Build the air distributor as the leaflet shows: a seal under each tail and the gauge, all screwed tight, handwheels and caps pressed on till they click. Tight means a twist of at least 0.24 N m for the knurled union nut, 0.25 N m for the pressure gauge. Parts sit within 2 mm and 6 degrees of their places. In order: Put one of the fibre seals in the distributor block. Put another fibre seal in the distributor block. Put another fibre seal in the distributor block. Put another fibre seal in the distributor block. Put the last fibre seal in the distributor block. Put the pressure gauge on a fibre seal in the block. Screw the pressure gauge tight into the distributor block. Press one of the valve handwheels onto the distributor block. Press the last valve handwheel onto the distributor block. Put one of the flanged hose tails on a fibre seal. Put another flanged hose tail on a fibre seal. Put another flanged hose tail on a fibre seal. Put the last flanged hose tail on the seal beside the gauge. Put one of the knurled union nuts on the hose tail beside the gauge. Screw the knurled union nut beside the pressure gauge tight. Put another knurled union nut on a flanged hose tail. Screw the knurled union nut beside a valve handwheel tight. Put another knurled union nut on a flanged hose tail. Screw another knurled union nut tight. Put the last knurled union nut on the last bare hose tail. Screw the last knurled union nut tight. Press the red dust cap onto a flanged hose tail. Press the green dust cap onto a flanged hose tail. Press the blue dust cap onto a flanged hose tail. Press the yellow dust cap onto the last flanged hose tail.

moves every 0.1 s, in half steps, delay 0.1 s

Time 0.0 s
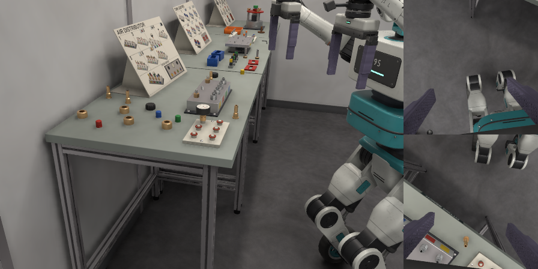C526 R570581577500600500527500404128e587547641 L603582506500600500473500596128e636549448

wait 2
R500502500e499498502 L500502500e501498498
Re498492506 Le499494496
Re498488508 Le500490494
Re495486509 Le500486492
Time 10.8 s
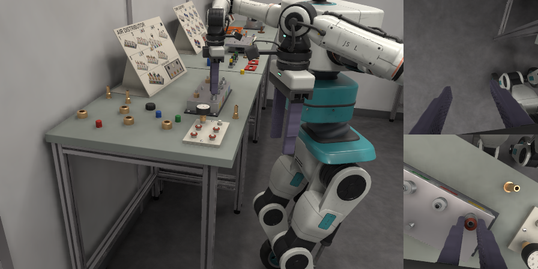C526 R513619582500600500511500401022e527547656 L546598435499600500485500599068e612554407

hold
R500502500
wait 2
R500500500500500500514
R500500500500500500511
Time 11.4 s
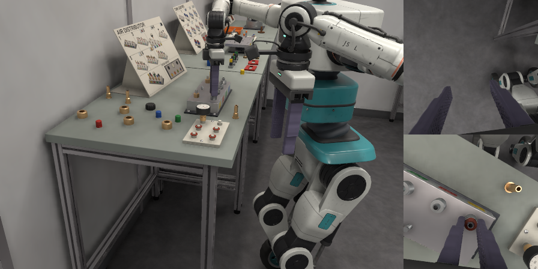C526 R513621582500600500511500401022e526548656 L546598435499600500485500599068e612554407

hold
hold
R500496500500500500503
R499482498500504500500
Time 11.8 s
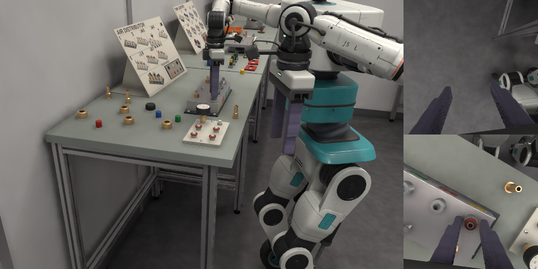C526 R513621582500600500511500401033e526548656 L546598435499600500485500599068e612554407

R496468491500508500500
R489464464500516500500
R482468437500526500500
R481478433500542500500e457472437
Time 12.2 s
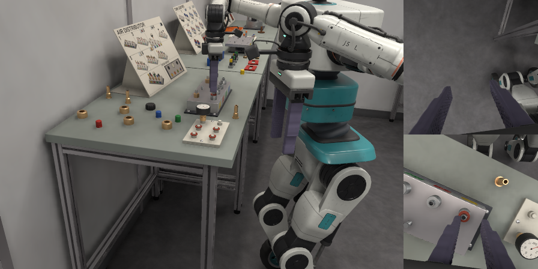C526 R512615577500600500502500400036e524545653 L546598435499600500485500599068e612554407

R482488437500554500500
R481494433500558500500
R479496424498558499500
R477498417498558501500
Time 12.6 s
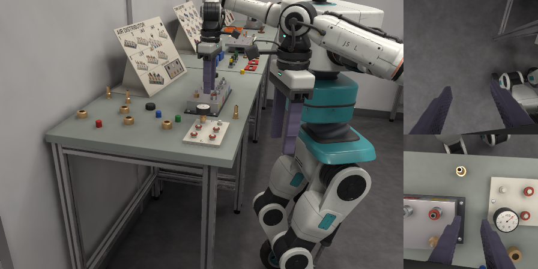C526 R508612561501600500462501407036e515540638 L546598435499600500485500599068e612554407

R475500417499558502500
R479502426499560502500
R480504435498558501500
R480508435498546501500
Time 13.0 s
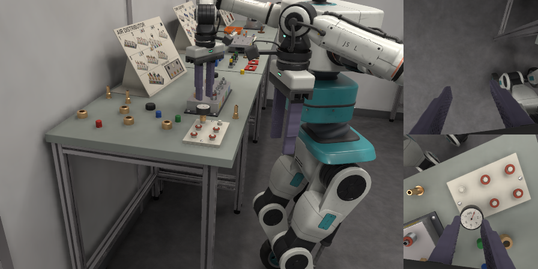C526 R503612544500600500426500433036e509539620 L546598435500600500485500599068e612554407

R480514435499534502500e491498435
R486520451499526502500
R491520471498518501500
R495514488498508499500
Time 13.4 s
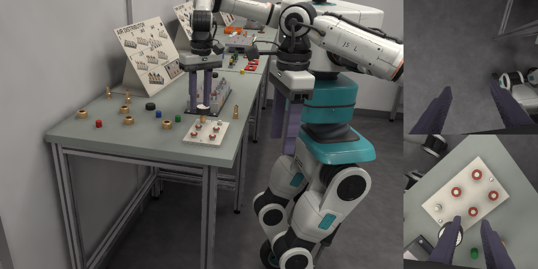C526 R500615532500600500411500454036e507539607 L546598435500600500485500599068e612555407

hold
hold
R500500500499500502500
hold
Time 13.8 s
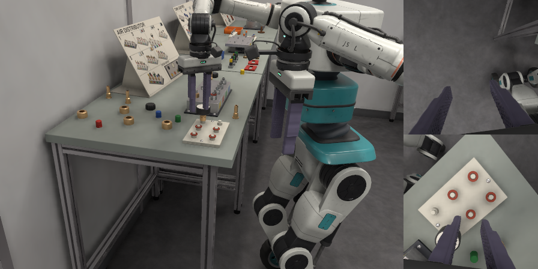C526 R500617531500600500410500456036e507540605 L546598435499600500485500599068e612555407

hold
R500510500
R500524500501500498500
R500540500
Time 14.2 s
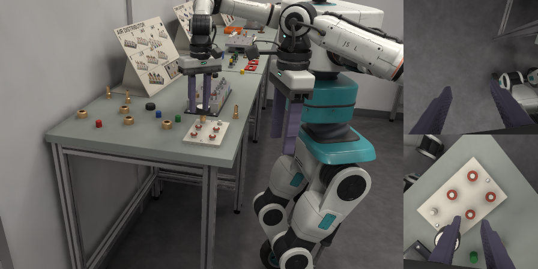C526 R500618531500600500410500456036e507540605 L546598435499600500485500599068e612555407

R500550500
R500548500
R500538500
R499530502
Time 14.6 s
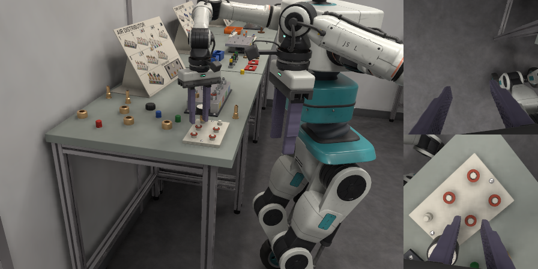C526 R500629531501600500410501456036e506547604 L546598435499600500485500599068e612555407

R500522500
R500512500
hold
R500500500
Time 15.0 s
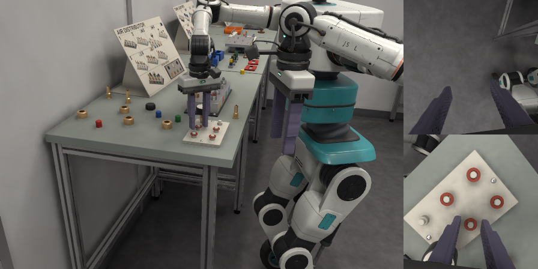C526 R500632531500600500410500456036e506548604 L546598435499600500485500599068e612555407

R500500500500500500481
hold
hold
hold
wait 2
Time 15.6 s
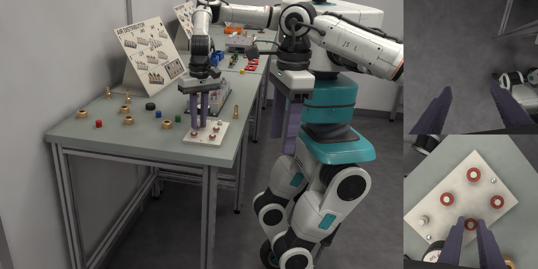C526 R500632531500600500410500456022e506548604 L546598435499600500485500599068e612555407

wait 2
R500480500
R501458504
R505438520499500502500
R512428541
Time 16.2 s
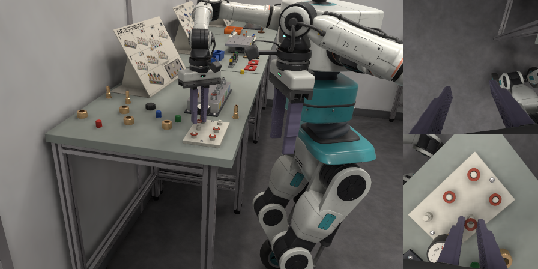C526 R500626532500600500410500456022e506546605 L546598435499600500485500599068e612555407

R520434565
R525452583e522468580
R527468592e528476586
R528480597
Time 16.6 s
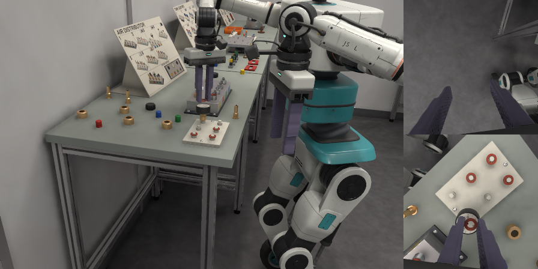C526 R504613547499600499410498456022e509538620 L546598435499600500485499599068e612554407

R527490599
R527496599
R529498599
R529500601
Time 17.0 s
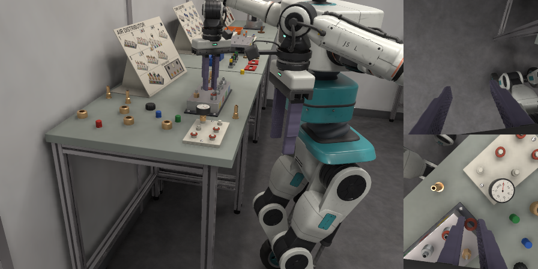C526 R509611569499600499410499456022e518538641 L546598435499600500485499599068e612554407

R529502601
R527504599e579516577
R524506587
R520510570
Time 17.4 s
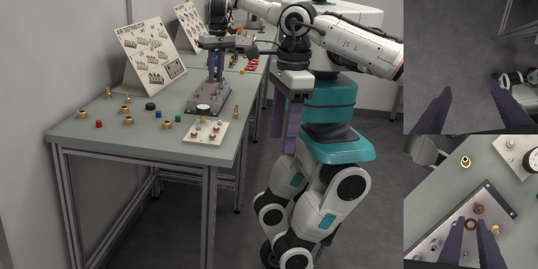C526 R515611590499600499410499456022e534542661 L546598435499600500485499599068e612554407

R513516543
R504518518502500499500
R499512504
hold
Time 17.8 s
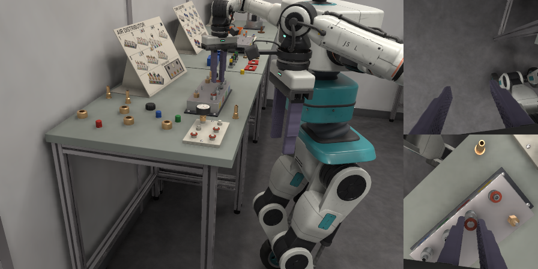C526 R517614598500600500410500456022e543546669 L546598435499600500485500599068e612554407

hold
hold
R500512500
R502524501
R502524501
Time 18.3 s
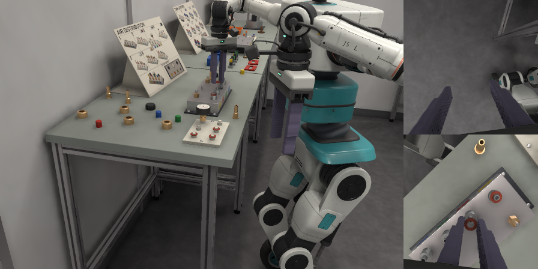C526 R517615598500600500410500456022e543547669 L546598435499600500485500599068e612554407

R500520500
R500518500
R500514500
R500508500
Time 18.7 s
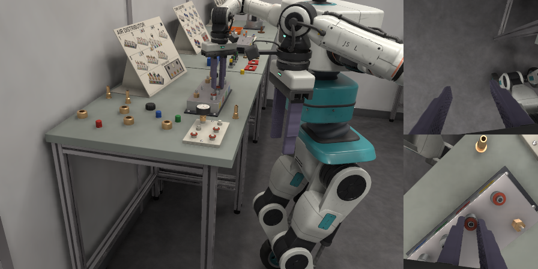C526 R517620598500600500410500456022e542548669 L546598435499600500485500599068e612554407

hold
hold
R500500500500500500515
R500500500500500500511
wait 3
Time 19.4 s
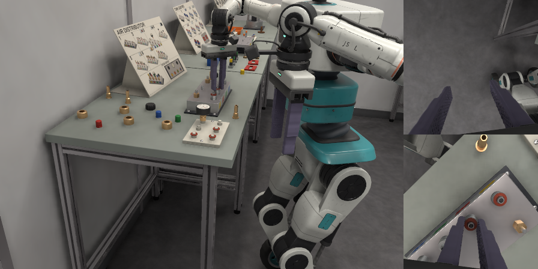C526 R517621598500600500410500456022e542549669 L546598435499600500485500599068e612554407

hold
R498496499500500500503
R499480496
R500466484
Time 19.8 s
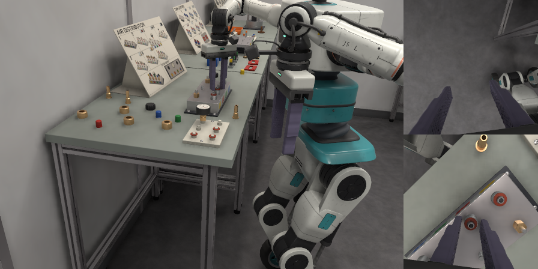C526 R517621598500600500410500456033e542548669 L546598435499600500485500599068e612554407

R497466449
R493472417e422464435
R492482398e413460416
R494492393e417468407
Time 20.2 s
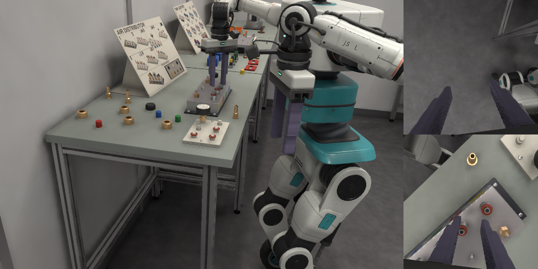C526 R517614588500600500410500456036e533543661 L546598435499600500485500599068e612554407

R494498393e427478403
R494500393e437484398
R493502395e447488397
R494504393
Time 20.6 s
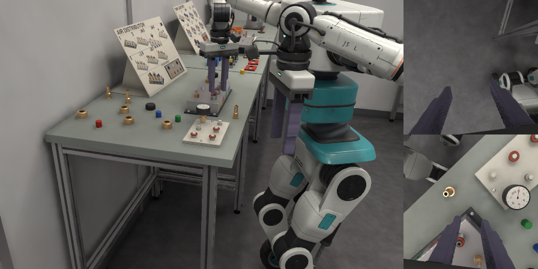C526 R516613564500600501410500456036e516537638 L546598435500600500485500599068e612554407

R494510393
R493516397
R493530403
R493542413498498501500
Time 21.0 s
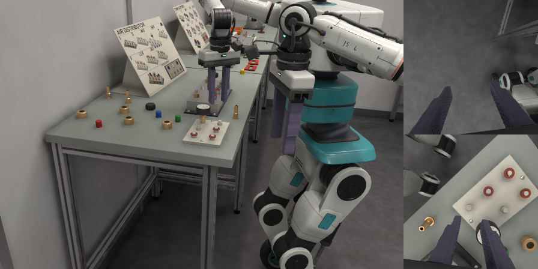C526 R515615541500600501410501456036e508537614 L546598435500600500485500599068e612554407

R495544443
R497540474
R496524493
hold
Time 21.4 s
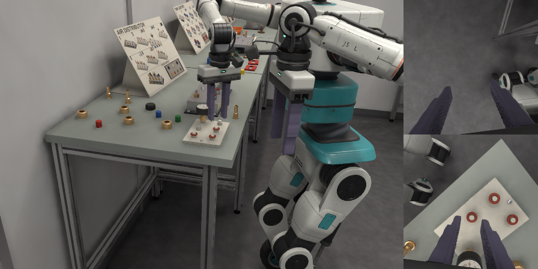C526 R515624528500600501411500455036e506542601 L546598435499600500485500599068e612554407

hold
hold
R500508500
R500518500
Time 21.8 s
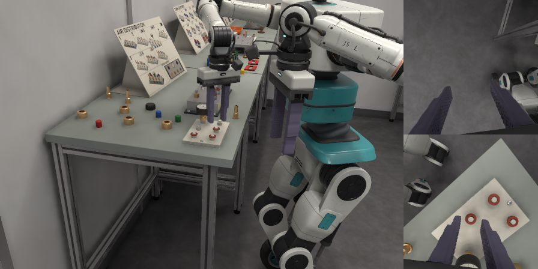C526 R514625528500600500411500455036e506543601 L546598435499600500485500599068e612554407

R499526502
R499528502e499508496
R500526500
R500518500
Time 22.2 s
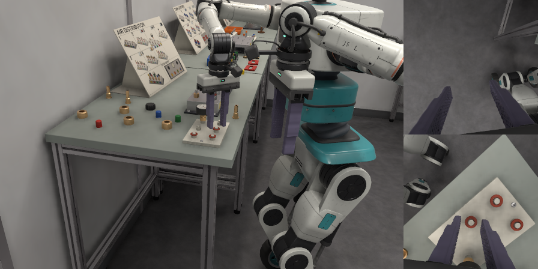C526 R514630528500600500411500455036e506545600 L546598435499600500485500599068e612554407

R500510500
hold
hold
R500500500500500500482
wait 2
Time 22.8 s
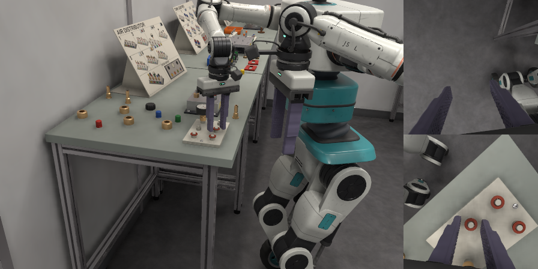C526 R514632528500600500411500455036e506546600 L546598435499600500485500599068e612554407

hold
hold
hold
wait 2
R501480504
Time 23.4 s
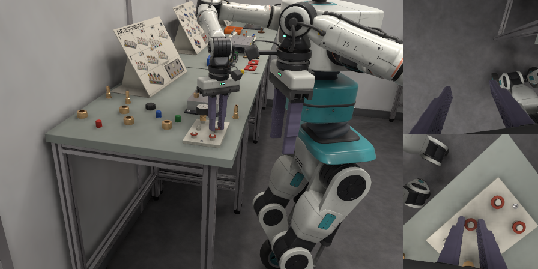C526 R514632528500600500411500455022e506546600 L546598435499600500485500599068e612554407

R505460512
R516454540
R529458570
R534466590
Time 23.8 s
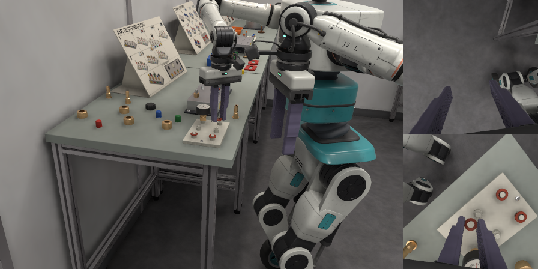C526 R517624534499600500411499455022e506542605 L546598435499600500485499599068e612554407

R538476595
R535484599
R530484602e538488597
R524484602e547492602
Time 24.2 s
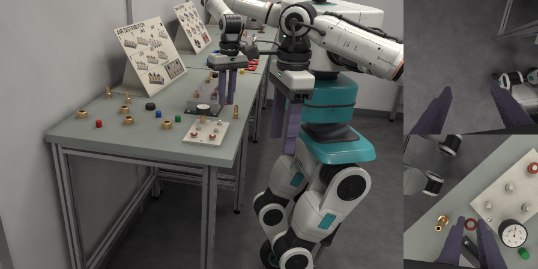C526 R524619558499600499411499455022e513538632 L546598435499600501485499599068e612554407

R518484602e558502607
R511484605e571510606
R504484607e584516604
R498486605e594522598
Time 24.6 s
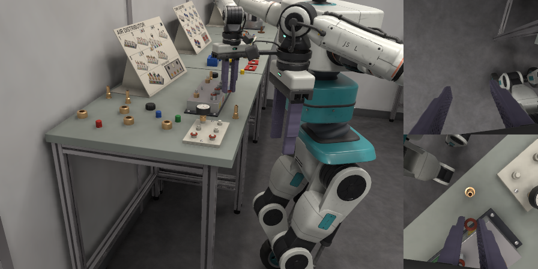C526 R526615578499600499411499455022e523539650 L546598435499600501485499599068e612554407

R492486606
R486486606
R482488603
R483494593
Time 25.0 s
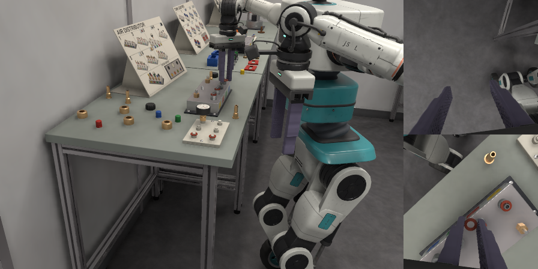C526 R524612600500600499411499455022e546546671 L546598435499600500485499599068e612554407

R485502579
R489512549
R495518519
hold
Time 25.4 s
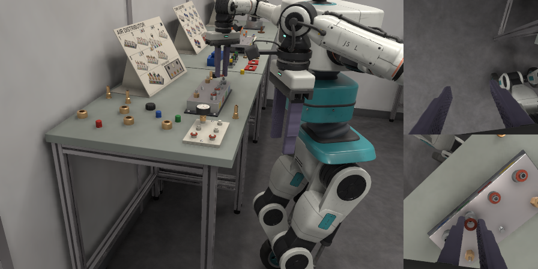C526 R521613614500600499411500455022e561553678 L546598435499600500485500599068e612554407

R500504500
hold
hold
R500512500
R500522500
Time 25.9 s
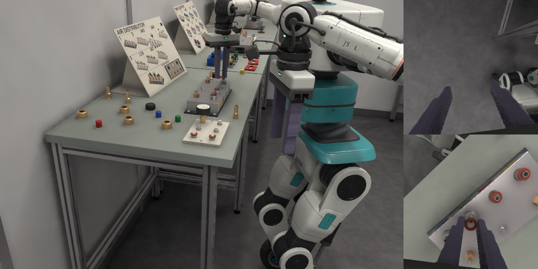C526 R521614614500600500411500455022e561553678 L546598435499600500485500599068e612554407

R499524502
R499520502
R500516500
R500514500
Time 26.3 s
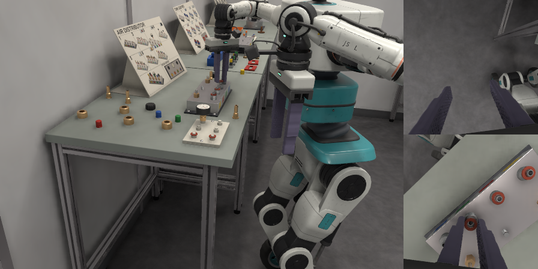C526 R521619614500600500410500455022e561554678 L546598435499600500485500599068e612554407

R500510500
hold
hold
hold
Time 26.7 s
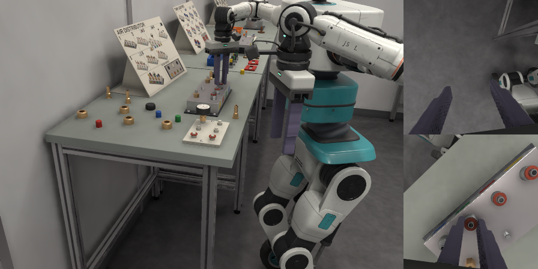C526 R521621614500600500411500455022e562554678 L546598435499600500485500599068e612554407

R500498500500500500514
R500498500500500500511
hold
hold
hold
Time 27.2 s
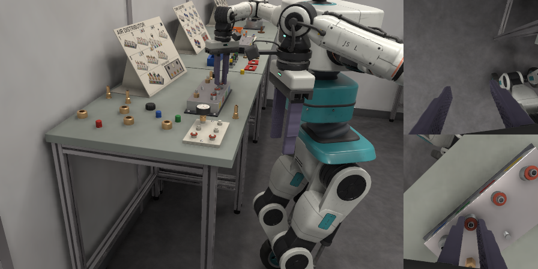C526 R521621614500600500411500455023e562554678 L546598435499600500485500599068e612554407

hold
R499492498500500500503
R498474493
R495464472
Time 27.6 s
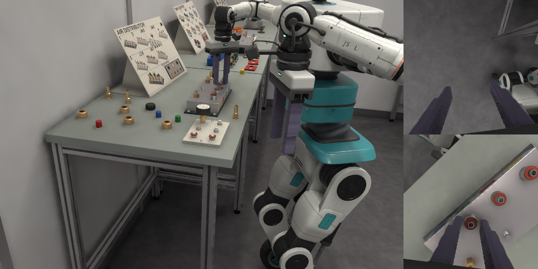C526 R521620614500600500411500455033e561554678 L546598435499600500485500599068e612554407

R493466436
R489476410e400452454
R488488399e394450440
R486494399e399456429
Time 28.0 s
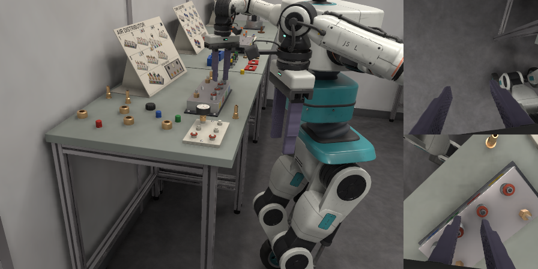C526 R520614602500600500411500455036e547547672 L546598435500600500485500599068e612554407

R488498397e406466420
R487500397e414468410
R487502395
R487502397
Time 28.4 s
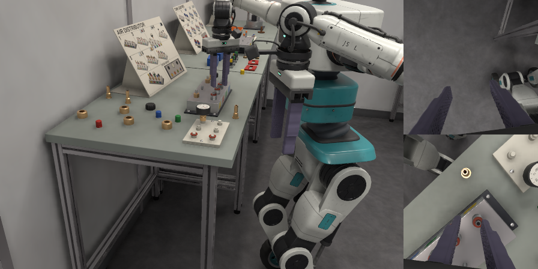C526 R517613579500600501411500455036e526538653 L546598435499600500485500599068e612554407

R487500397
R487500397
R487502397
R487502397e470494398
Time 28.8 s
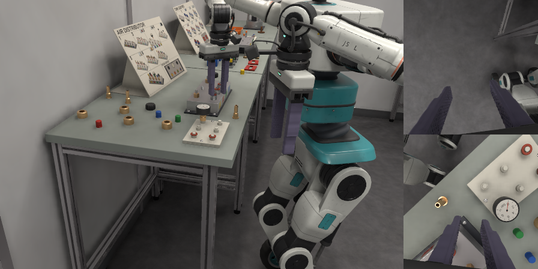C526 R515613557500600501410500455036e513536631 L546598435500600500485500599068e612554407

R485502396e478496399
R485508396e484504400
R487514397e490512400
R485522403e496516408
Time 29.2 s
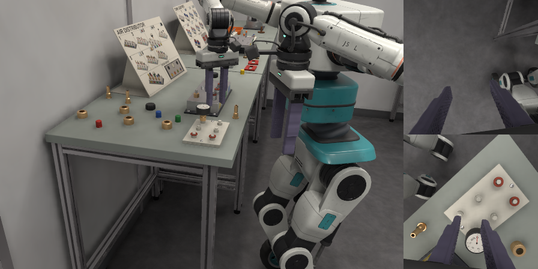C526 R513614534500600501410501455036e508535607 L546598435500600500485500599068e612554407

R485536411
R487544432
R492542462
R495530486
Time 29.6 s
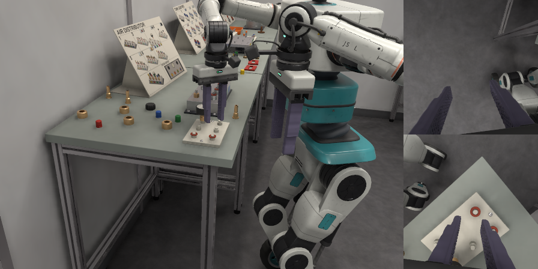C526 R511621515501600501411501455036e508540588 L546598435500600500485500599068e612554407

R497514497
hold
hold
R498508499
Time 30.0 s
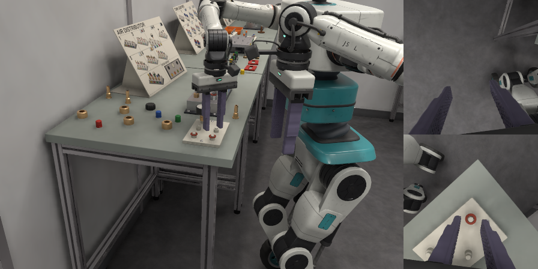C526 R511625513500600500411500455036e508543586 L546598435499600500485500599068e612554407

R498518499
R500526500
R499528502500502500500
R499526502
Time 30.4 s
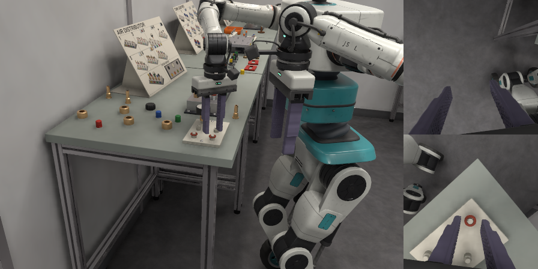C526 R511628513500600500411500455036e508544586 L546598435499600500485500599068e612554407

R498518499
R498510499
R500504500
hold
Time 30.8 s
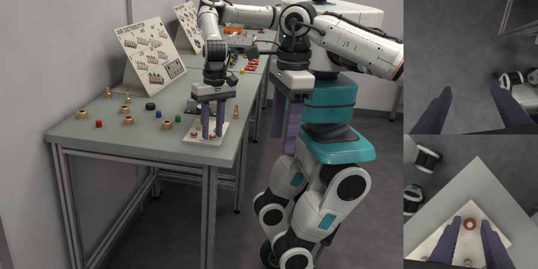C526 R510632513500600500410500456036e508547586 L546598435499600500485500599068e612554407

R500500500500500500482
hold
hold
hold
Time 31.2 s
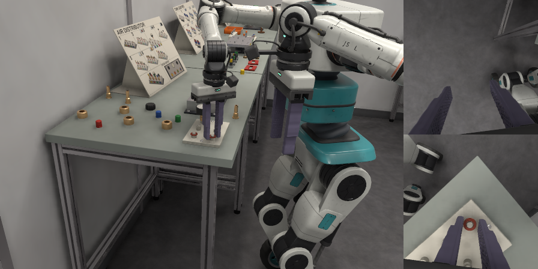C526 R510632513500600500410500456022e508547586 L546598435499600500485500599068e612554407

hold
hold
R500480500500500500496
R500456506
R504436524500500500505
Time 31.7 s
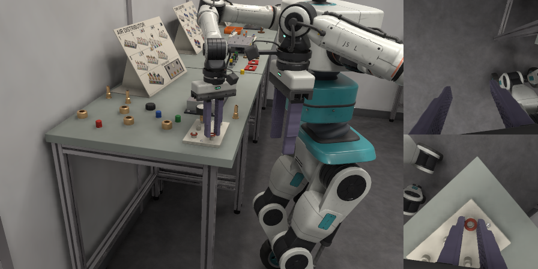C526 R510629513500600500410500456022e508546586 L546598435500600500485500599068e612554407

R508426546
R510434569
R513454589
R515472599
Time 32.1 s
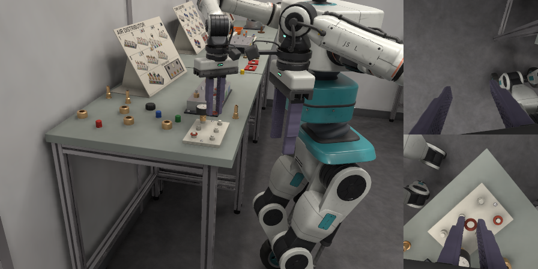C526 R512615525499600499410499456022e508538597 L546598435499600500485499599068e612554407

R515484604e515482599
R515490606
R515496606
R515500606
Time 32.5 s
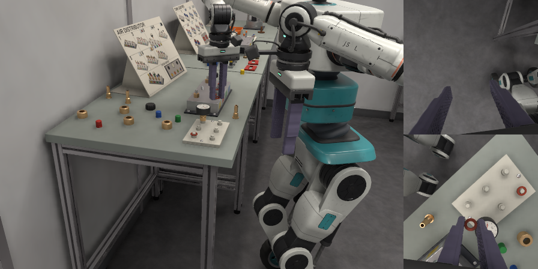C526 R515611547499600499410499456022e510534620 L546598435499600501485499599068e612554407

R515500606
R515498606
R515498606
R517500606e573516597
